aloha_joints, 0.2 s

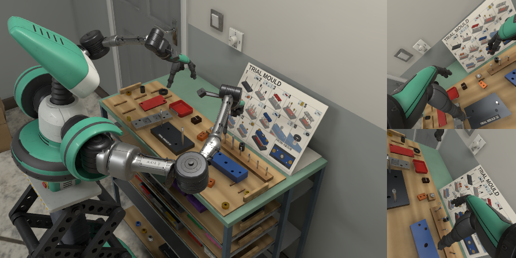R joints 94 59 -73 94 93 -68 -5, 569 -224 190, 0 0 -100, 77 64 0, 96, tips 15 -12 123, 24 105 124, 6 106 125, -10 40 66, -21 39 60. L joints 109 23 -75 97 68 -97 69, 519 -1 283, 0 0 -100, -100 0 0, 96, tips 15 12 123, 24 -105 124, 6 -106 125, -10 -40 67, -21 -38 63. Torso joints 239. Base. Camera -306 -1141 1121, 49 63 -61, 79 -61 0
[1.909, 0.407, -1.310, 1.695, 1.181, -1.691, 1.212, 1.00, 0.015, 0.012, 0.123, 0.024, -0.105, 0.124, 0.006, -0.106, 0.125, -0.010, -0.040, 0.067, -0.021, -0.038, 0.063, 1.639, 1.038, -1.268, 1.647, 1.621, -1.179, -0.093, 1.00, 0.015, -0.012, 0.123, 0.024, 0.105, 0.124, 0.006, 0.106, 0.125, -0.010, 0.040, 0.066, -0.021, 0.039, 0.060, 0.239, 0.000, 0.000, 0.000]

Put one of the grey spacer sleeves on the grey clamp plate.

[1.876, 0.484, -1.309, 1.753, 1.170, -1.667, 1.191, 0.84, 0.015, 0.001, 0.124, 0.024, -0.090, 0.126, 0.006, -0.094, 0.125, -0.010, -0.040, 0.066, -0.021, -0.039, 0.059, 1.624, 1.015, -1.268, 1.608, 1.632, -1.170, -0.154, 0.84, 0.015, -0.001, 0.124, 0.024, 0.090, 0.125, 0.006, 0.094, 0.125, -0.010, 0.040, 0.066, -0.022, 0.039, 0.060, 0.239, 0.000, 0.000, 0.000]
